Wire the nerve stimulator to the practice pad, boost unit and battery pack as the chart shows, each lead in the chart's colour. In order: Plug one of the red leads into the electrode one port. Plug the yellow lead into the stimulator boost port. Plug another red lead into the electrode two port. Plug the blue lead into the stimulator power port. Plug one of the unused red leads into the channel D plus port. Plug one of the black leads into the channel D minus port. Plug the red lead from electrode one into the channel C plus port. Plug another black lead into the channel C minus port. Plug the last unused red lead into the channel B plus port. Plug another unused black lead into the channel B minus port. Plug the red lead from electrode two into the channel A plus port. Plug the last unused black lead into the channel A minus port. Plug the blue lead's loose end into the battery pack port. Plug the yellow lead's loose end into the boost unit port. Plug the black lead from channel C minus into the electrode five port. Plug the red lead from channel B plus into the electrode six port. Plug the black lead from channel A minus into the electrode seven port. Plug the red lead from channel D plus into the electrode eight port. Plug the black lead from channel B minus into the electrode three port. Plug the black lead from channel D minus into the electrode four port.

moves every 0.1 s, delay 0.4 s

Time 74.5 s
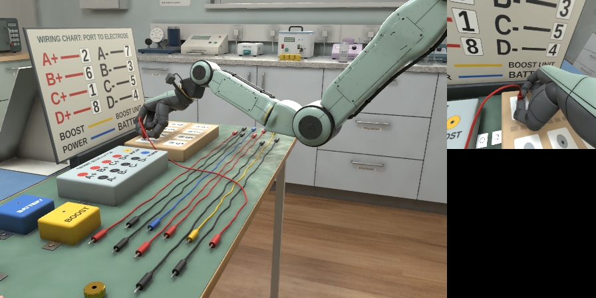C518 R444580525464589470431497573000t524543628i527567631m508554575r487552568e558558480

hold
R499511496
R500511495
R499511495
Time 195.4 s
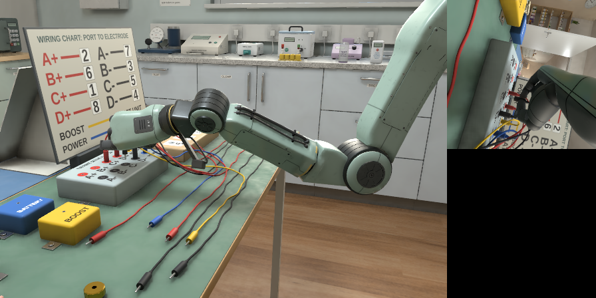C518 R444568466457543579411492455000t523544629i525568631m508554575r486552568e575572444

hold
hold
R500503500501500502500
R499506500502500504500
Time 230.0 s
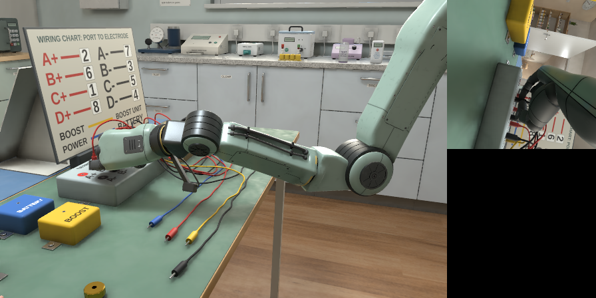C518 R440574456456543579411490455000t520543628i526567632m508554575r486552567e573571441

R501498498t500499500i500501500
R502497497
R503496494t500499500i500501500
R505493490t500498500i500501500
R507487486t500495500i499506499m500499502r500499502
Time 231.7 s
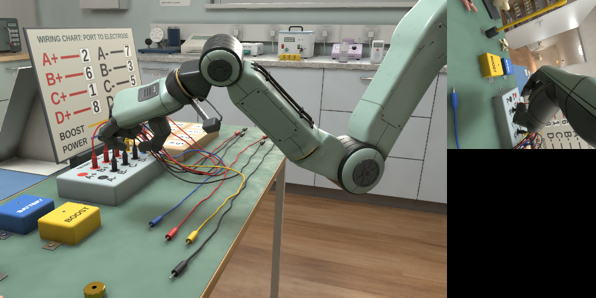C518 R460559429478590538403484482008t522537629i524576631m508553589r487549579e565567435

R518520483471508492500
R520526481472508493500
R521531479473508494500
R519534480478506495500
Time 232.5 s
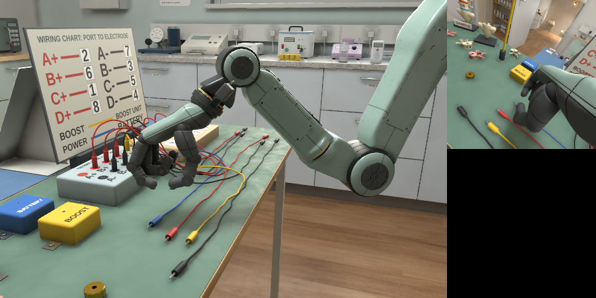C518 R478577409498594465401502511008t522537629i524576631m508553589r487549579e578573442

hold
hold
hold
hold
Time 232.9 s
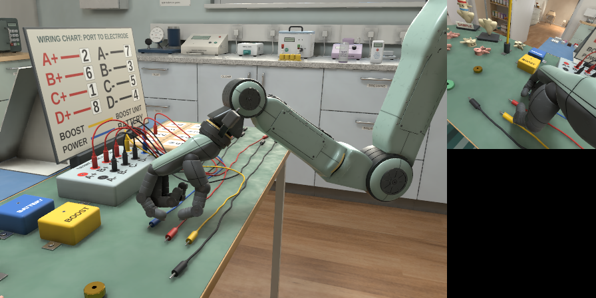C518 R480585407499592461401504512008t522537629i524576631m508553589r487549579e586575443

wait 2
R500508501
R500514501500499501500
R501514501
R500512500
R500511500
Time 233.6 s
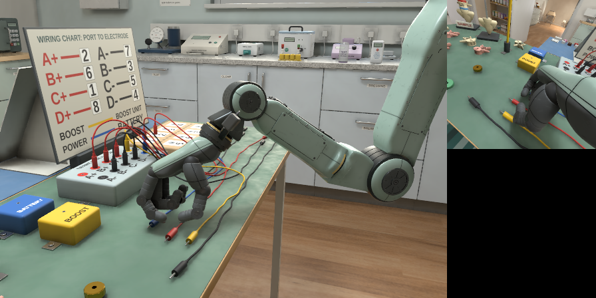C518 R480586407499592461401504512008t522537629i524576631m508553589r487549579e586575443

R500508500
R501507500
Rm499500500
Rr500500501
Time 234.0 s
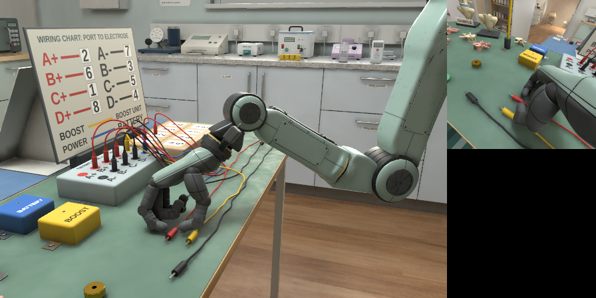C518 R480591408498592461401502511008t522537629i524576631m508553589r487548579e589576444

R500506499500500498500t501500500
hold
Ri499500500
hold
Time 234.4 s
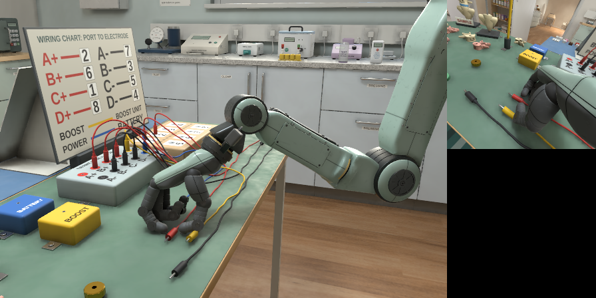C518 R480591408497592461401502512008t522537629i524576631m507553589r487548579e589576444

Rt500501500i500498500
R500506499t500504500i501495500
hold
Ri500495500
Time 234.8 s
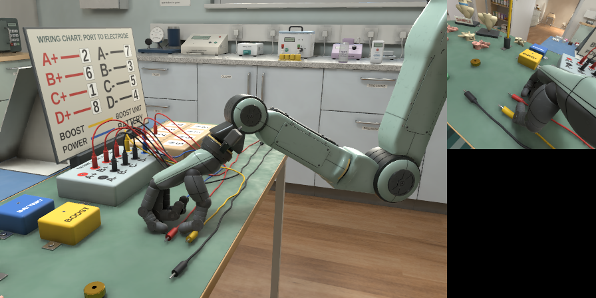C518 R480591408497592462401502512008t523537629i524575631m507553589r487548580e589576444

Rt499503500i500495500
Ri500495500m501500500
Rt500503500i501495500
Rt500503498i501496498r500500499
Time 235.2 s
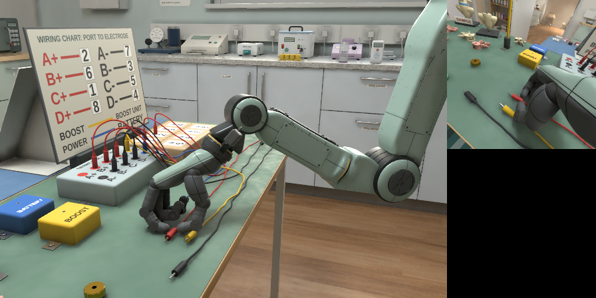C518 R480591408497592462401502512002t523540629i524570631m507552589r487548580e589576444

Rt501507497i502492496m500500496r500500496
Rt501511495i502489494
Rm500500496r500500496
Rm500500496r500500497
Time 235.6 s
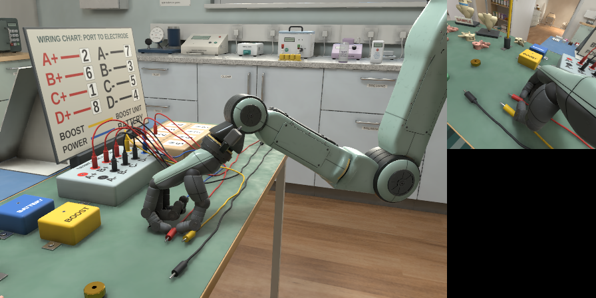C518 R480591408497592462401502512000t522541629i525567631m508552589r487548580e589576444

Rm500500496r500500497
R501506500m500500496r500501497
Rm500500496r500501497
hold
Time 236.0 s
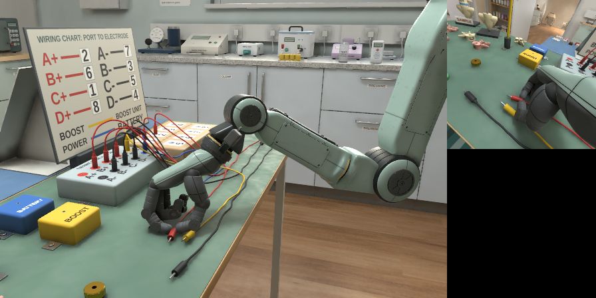C518 R480591408498592461401502511000t522543628i525566631m508552583r487548574e589576444

R501504500m500501497r500501497
R501493502
R499480506
R493465511503499501500m500501499r500501498
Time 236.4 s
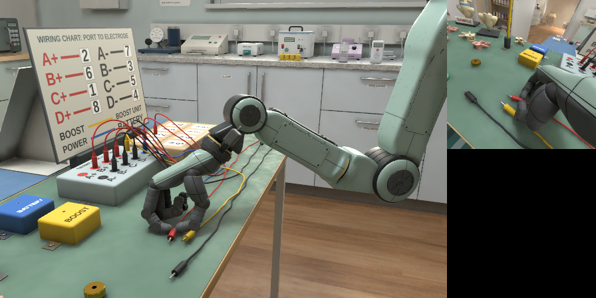C518 R480591408498592461401503511000t522543628i525566631m508552578r487549571e589576444

R486458515507498502500
R477457517516495503500r500501499
R471460518524493504500
R470464518528492505500
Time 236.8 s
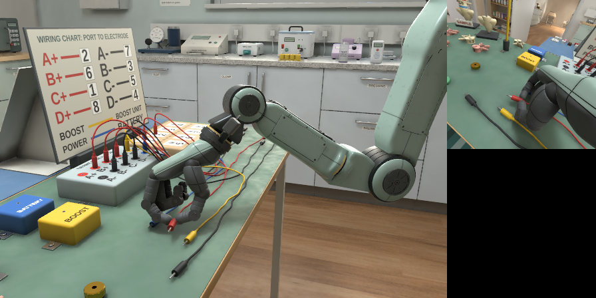C518 R479583411498593463401502511000t521543628i525566631m508554576r486550568e584575444

R470467517529492505500
R470471517529493505500
R469475518528493506500
R469482518528492506500
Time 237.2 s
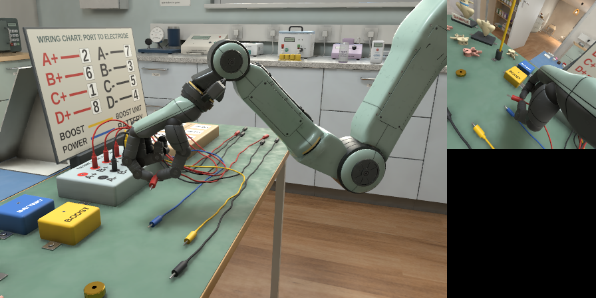C518 R467565420494600492400494501000t521543628i525566631m508554576r486551567e566568440

R470487518529492506500
R471493517529492507500
R472498516529492507500
R472502517529492506500
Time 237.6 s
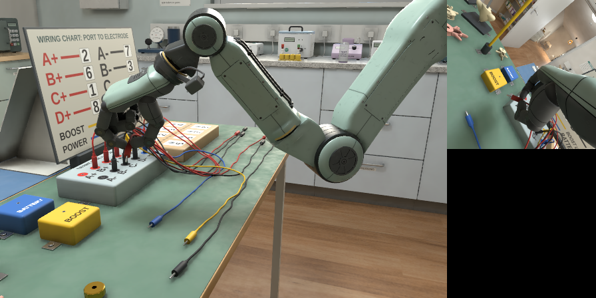C518 R453554430484593532402488486000t521543628i525566631m508554576r486551567e554561434

R472506518528491506500
R473510519528491507500
R473515519527492507500
R476525517520494505500
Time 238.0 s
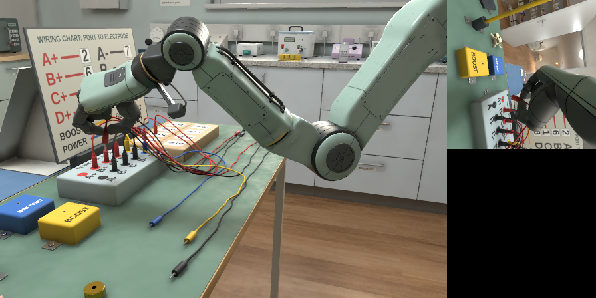C518 R438551440470566568406490468000t521543628i525566631m508554576r486551567e553560432

R480533514511496503500
R488533508505497502500
R496528502
R500517500
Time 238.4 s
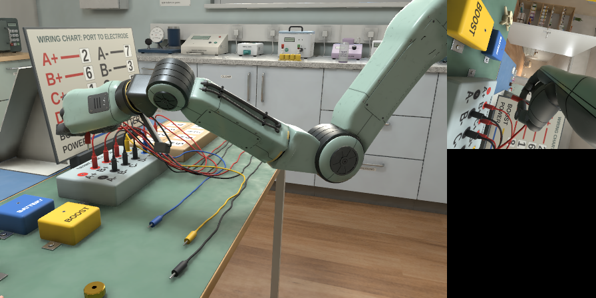C518 R427557448459538583410496457000t521543628i525566631m508554576r486551567e556562434

Rt502507497i501493496
Rt501505499i500495498m500500499
hold
Rt501505498
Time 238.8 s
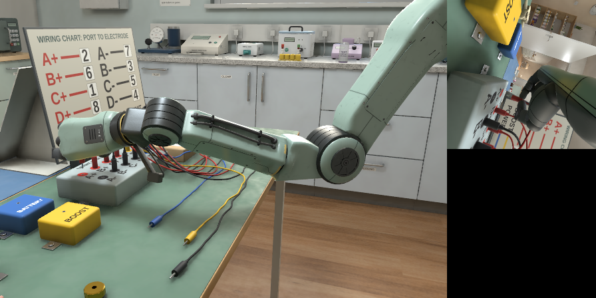C518 R424566450457535583411496455000t521543628i525566631m508554576r486551567e557563436

Ri501495497
hold
hold
R499503498501501497500
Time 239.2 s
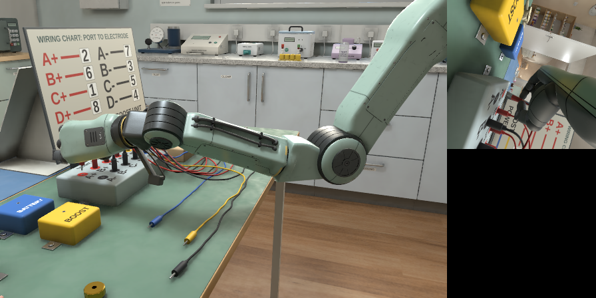C518 R424566450456536583411496455000t522542629i525566631m508554575r486551567e558563436

R499505497502501494500
R499505498i501494497
R500504500i501495497
R500503500
